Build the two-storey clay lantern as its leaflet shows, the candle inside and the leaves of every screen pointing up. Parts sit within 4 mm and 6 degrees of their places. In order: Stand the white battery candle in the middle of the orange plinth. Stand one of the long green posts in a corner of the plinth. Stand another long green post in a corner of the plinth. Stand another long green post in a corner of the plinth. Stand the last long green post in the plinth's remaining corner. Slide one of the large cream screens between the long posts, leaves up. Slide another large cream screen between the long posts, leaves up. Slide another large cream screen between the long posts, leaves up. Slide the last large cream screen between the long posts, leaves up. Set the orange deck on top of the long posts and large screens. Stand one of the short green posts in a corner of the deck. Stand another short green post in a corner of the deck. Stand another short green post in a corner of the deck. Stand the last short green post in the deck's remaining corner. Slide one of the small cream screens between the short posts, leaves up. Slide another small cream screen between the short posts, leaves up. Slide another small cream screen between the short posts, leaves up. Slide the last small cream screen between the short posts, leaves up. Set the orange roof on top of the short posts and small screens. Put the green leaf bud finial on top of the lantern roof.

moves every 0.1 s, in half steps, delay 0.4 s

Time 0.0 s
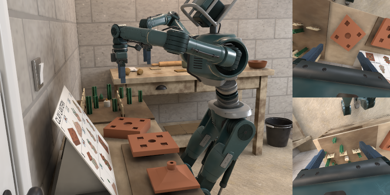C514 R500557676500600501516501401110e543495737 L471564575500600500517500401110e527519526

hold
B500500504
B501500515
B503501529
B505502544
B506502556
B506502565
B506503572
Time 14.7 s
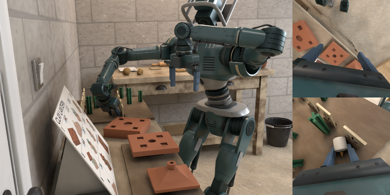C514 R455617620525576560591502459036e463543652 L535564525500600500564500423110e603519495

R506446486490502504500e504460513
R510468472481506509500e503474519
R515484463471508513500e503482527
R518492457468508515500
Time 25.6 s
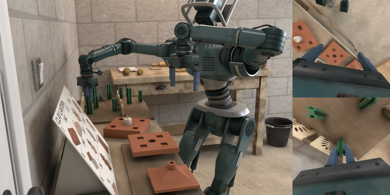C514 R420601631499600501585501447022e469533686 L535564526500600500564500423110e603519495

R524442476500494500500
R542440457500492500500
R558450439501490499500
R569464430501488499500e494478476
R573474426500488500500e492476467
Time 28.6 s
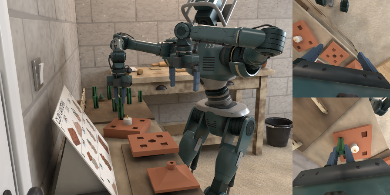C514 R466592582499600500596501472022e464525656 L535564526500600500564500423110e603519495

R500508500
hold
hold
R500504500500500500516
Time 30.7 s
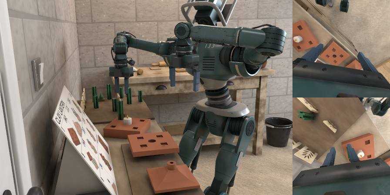C514 R467584604498600499591501458038e468524679 L535564526500600500564500423110e603519495

R506500611503520500500
R504500612503520500500
R503500611501520501500e588572571
R504502612501520499500
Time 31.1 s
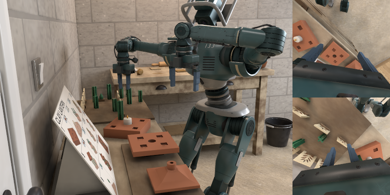C514 R469584627499600499584500446038e477532702 L535564526500600500564500423110e603519495

R506504608501518499500e596554553
R506508608503518500500e601526546
R505514592503516500500e591504539
R502520568503514500500e569490526
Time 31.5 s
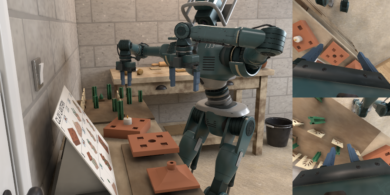C514 R470584650498600500575501434038e495546720 L535564526500600500564500423110e603519495

R501520543e544486516
R497518521e526486511
R498514507500502500500e508484503
R499510501e506484503
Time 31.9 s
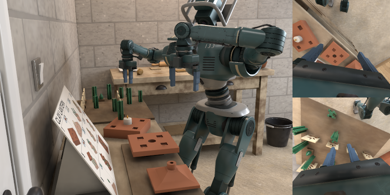C514 R472586671499600500566501425038e515553729 L535564526500600500564500423110e603519495

R500506500e501490501
hold
hold
hold
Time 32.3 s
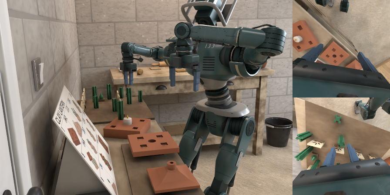C514 R472590677499600501564501423038e521550732 L535564526500600500564500423110e603519495

hold
R501508499
R503518497500502500500
R501530499
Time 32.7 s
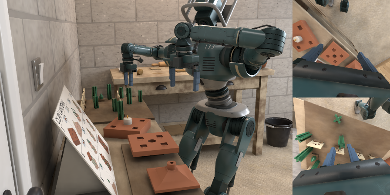C514 R472590677499600501563501423038e522549732 L535564526500600500564500423110e603519495

R500538500
R500536500
R500528500
R500518500
R499510501
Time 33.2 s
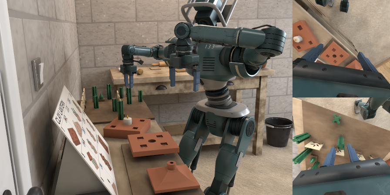C514 R472594677499600501563501422038e522548732 L535564526500600500564500423110e603519495

hold
hold
hold
R500500500500500500479
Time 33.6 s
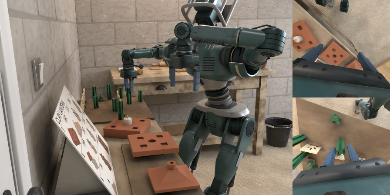C514 R472600677499600501563501422038e523548732 L535564526500600500564500423110e603519495

hold
hold
hold
hold
hold
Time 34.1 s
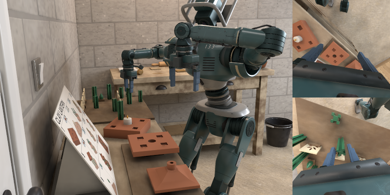C514 R472601677499600501563501422035e523548732 L535564526500600500564500423110e603519495

R501492499500500500493
R501476499500498500504e497506497
R502458485500494500500e486506496
R508444464500490500500e464500490
R513444437501486499500e436492482
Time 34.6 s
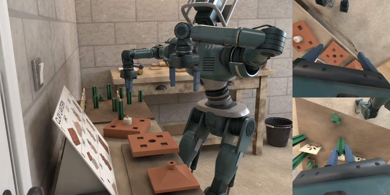C514 R472601677499600501563501422022e523548732 L535564526500600500564500423110e603519495

R516450416500484500500
R519464402500482500500
R521474398500482500500
R522484396499482499500
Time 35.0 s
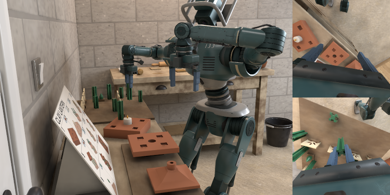C514 R473591672499600501566501425022e520548731 L535564526500600500564500423110e603519495

R520488393499484499500
R521494395499484499500e407468414
R521498395499482499500e414466405
R521498395499482499500e423462400
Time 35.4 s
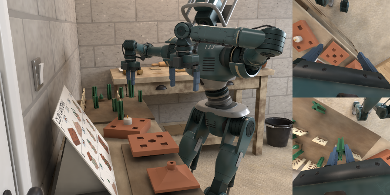C514 R477584652498600501575502434022e500544723 L535564526500600500564500423110e603520496

R520500393500484500500e431468393
R520500393499484501500
R521502392499482499500
R520500393499482499500
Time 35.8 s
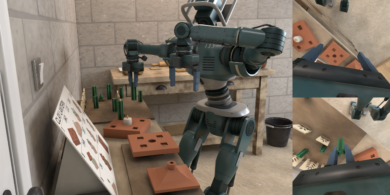C514 R481583629499600501583501445022e480537706 L535564526500600500564500423110e603519495

R520500393499482501500
R520502393499482501500
R520506393497482500500
R516512407499484499500e501496405
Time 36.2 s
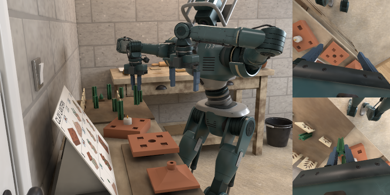C514 R485583607499600502589501455022e467532681 L535564526500600500564500423110e603519495

R512518427500488500500
R507520448499492501500
R503522470
R502520487
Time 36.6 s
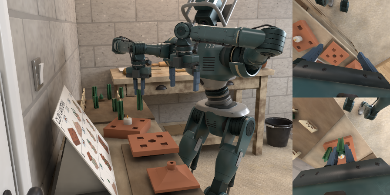C514 R490584584499600501594501467022e463530657 L535564525500600500564500423110e603519495

R502516496
R500512500
R499510501
R499506501
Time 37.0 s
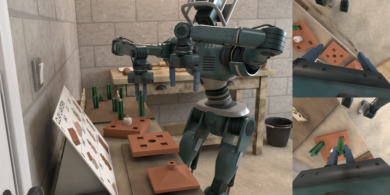C514 R491588575499600501596502472022e464531644 L535564525500600500564500423110e603519495

hold
hold
R499504499499500499500
R499510499
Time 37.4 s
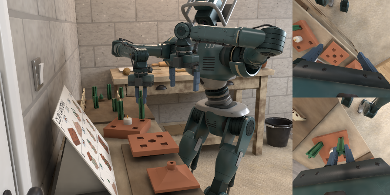C514 R491591575499600501596502472022e464532644 L535564526500600500564500423110e603519495

R499512499
R500512500
R500514500
R500514500
R500512500
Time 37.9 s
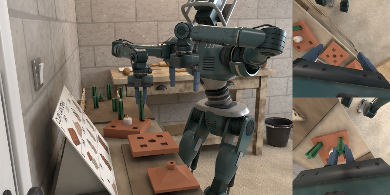C514 R491592575499600500596501472022e464533644 L535564526500600500564500423110e603519495

hold
R500502500
hold
hold
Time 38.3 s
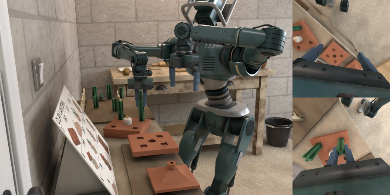C514 R491595574499600500596501472022e464535644 L535564526500600500564500423110e603519495

R500502500500500500516
hold
hold
hold
hold
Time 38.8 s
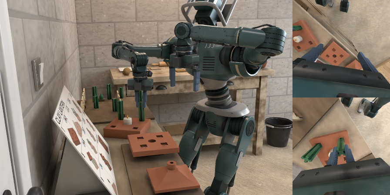C514 R491596574499600500596501472022e464535644 L535564526500600500564500423110e603519495

hold
R500490500
R500474500
R497462506
R492456512
R480458532
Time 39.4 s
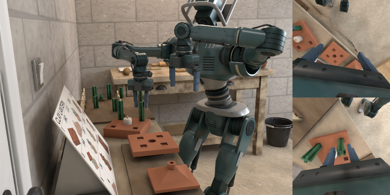C514 R491596574499600500596501472038e464535644 L535564526500600500564500423110e603519495

R462470559500502500500e496484568
R449482581500504500500e498492596
R441492593500504500500e503504611
R440498597500504500500e511510611
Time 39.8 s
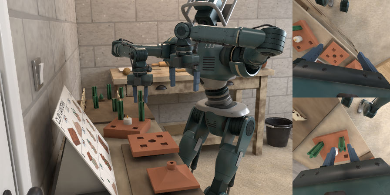C514 R490589575499600500596501472038e464532646 L535564525500600500564500423110e603519495

R438500599501504501500
R438500596501504501500
R438500596501504501500
R438500599501504499500
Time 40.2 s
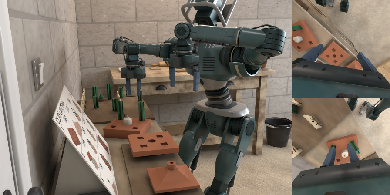C514 R481584591499600500595501470038e464531664 L535564526500600500564500423110e603519495

R440500597501504499500
R437498597501504501500
R437498597501504501500
R437500597501506501500
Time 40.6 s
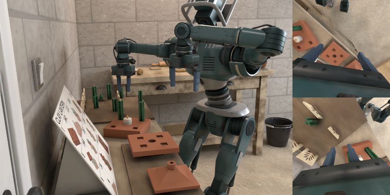C514 R468584612499600500594501467038e469534687 L535564525500600500564500423110e603519495

R437500597
R438500599501504501500
R440500597501504501500
R437500597501504501500
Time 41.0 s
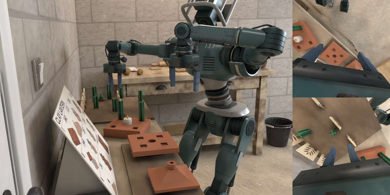C514 R455584632499600500593501464038e478538703 L535564526500600500564500423110e603519495

R438498596501504501500
R437500597501504501500
R437500597501504501500
R438502596501504501500
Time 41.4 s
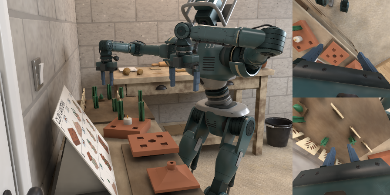C514 R442584653499600500592501461038e487540713 L535564526500600500564500423110e603519495

R438506596501504501500
R445512585501504501500
R455520567501504501500
R471522542
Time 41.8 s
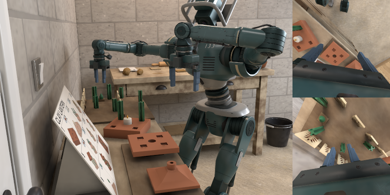C514 R429584674499600500591501459038e490540716 L535564526500600500564500423110e603519495

R486520521
R494516505
R497512500
hold
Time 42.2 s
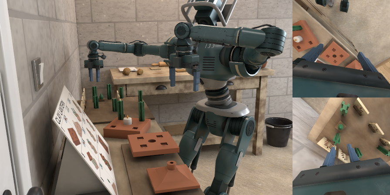C514 R418586692499600501590501456038e489540716 L535564526500600500564500423110e603519495

R500502500
hold
hold
R501508499500506500500
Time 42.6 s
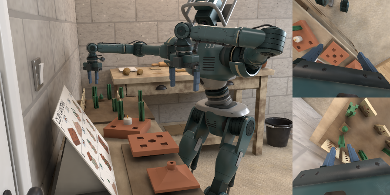C514 R416590694499600501590501456038e489540715 L535564526500600500564500423110e603519495

R504518499500512500500
R504530499499510499500
R501538499
R500538500500502500500
R500530500
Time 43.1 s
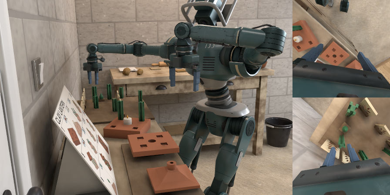C514 R417591694499600501589502455038e489540715 L535564526500600500564500423110e603519495

R500520500
R500510500
hold
R500500500
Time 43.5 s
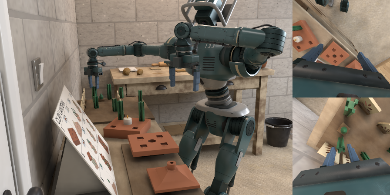C514 R417598694499600501587501451038e489541715 L534564526500600500564500423110e603519495

hold
hold
R500500500500500500479
hold
hold
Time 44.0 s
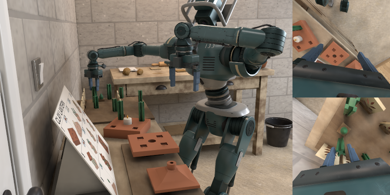C514 R417601694499600501587501450038e489541715 L535564526500600500564500423110e603519495

hold
hold
hold
R500490500500500500493
R500472500500500500504
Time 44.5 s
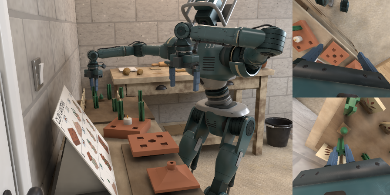C514 R417601694499600501587501450022e489541715 L535564526500600500564500423110e603519495

R502450493
R507430478500498500500
R515426454500496500500
R522434429500494500500
R529448407500494500500
R531462397500494500500
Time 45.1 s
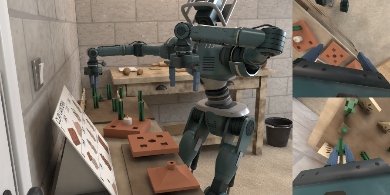C514 R417595694499600501587501450022e489540716 L534564526500600500564500423110e603519495

R534476394500496497500
R534484391500496497500
R535488390499494499500
R535492390
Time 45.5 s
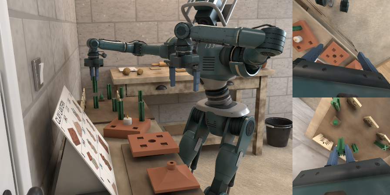C514 R421581680498600501588502453022e488540714 L535564526500600500564500423110e603519495

R535496390499496499500e466492453
R536498387500494500500e463490447
R534498388500494500500e462488440
R534500391499494499500
